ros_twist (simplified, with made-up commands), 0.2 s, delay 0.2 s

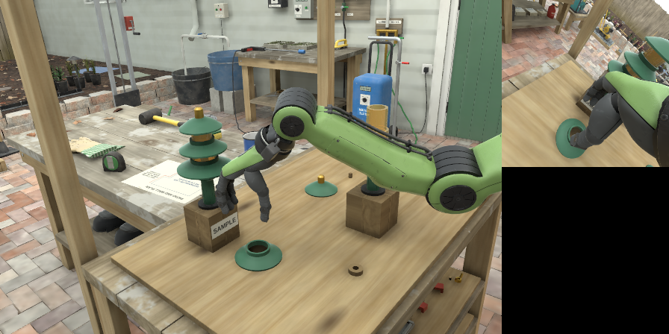R 674 -399 150, -1 0 -100, 80 -60 -1, 67, tips 15 5 124, 21 88 125, 4 88 126, -12 88 122. Base. Camera 703 303 546, -6 -91 -40, -99 10 -7

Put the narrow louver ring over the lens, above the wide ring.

twist: {linear: {x: -0.033, y: -0.064, z: -0.116}, angular: {x: 0.00, y: 0.00, z: -0.18}}
gripper: {position: 0.067}
thumb: {thumb_x: 0.000, thumb_y: 0.000, thumb_z: 0.000}
index: {index_x: 0.000, index_y: 0.000, index_z: 0.000}
middle: {middle_x: 0.000, middle_y: 0.000, middle_z: 0.000}
ring: {ring_x: 0.000, ring_y: 0.000, ring_z: 0.000}
cmd_vel: {linear: {x: 0.000, y: 0.000}, angular: {z: 0.00}}
